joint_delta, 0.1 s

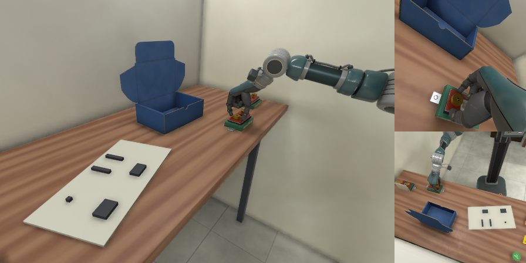R joints -18 60 25 99 49 -64 21, 441 -539 50, -2 0 -100, 92 -40 -2, 22, tips 15 21 124, 15 73 126, 6 43 73, -10 40 66, -21 39 60. Torso joints 725. Base. Camera 346 188 345, 28 -84 -46, -94 -34 5

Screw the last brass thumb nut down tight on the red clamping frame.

R488534511416741549136499t500500500i500500500m500501501r500500499l500500500 B500500500
